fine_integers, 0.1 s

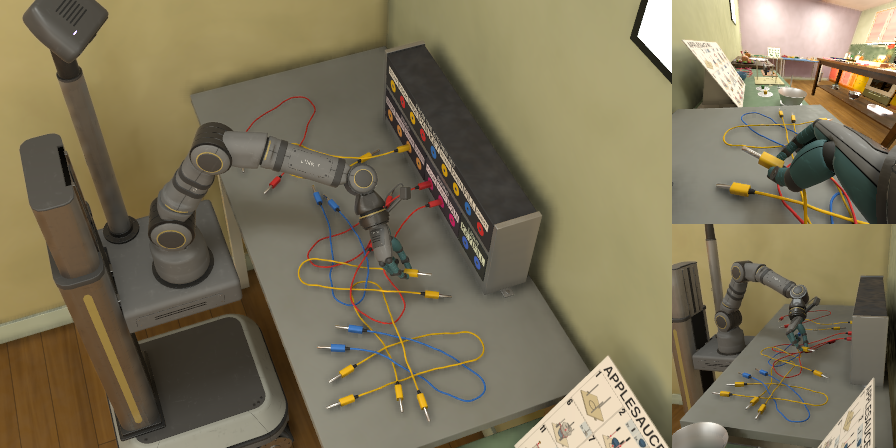R 493 -338 92, 51 -36 -78, -58 -82 0, 3, tips 13 29 104, 13 51 105, 6 38 53. Base. Camera 3 -1335 1580, 20 61 -77, 94 -34 -2
49344,-33838,9199,26567,-8443,9351,315,1325,2877,10406,1306,5107,10477,575,3796,5317,0,0,0

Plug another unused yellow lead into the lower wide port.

49411,-33347,9424,26902,-8315,9603,0,1329,3521,10204,1405,4504,10287,573,3798,5309,-10,2,-1
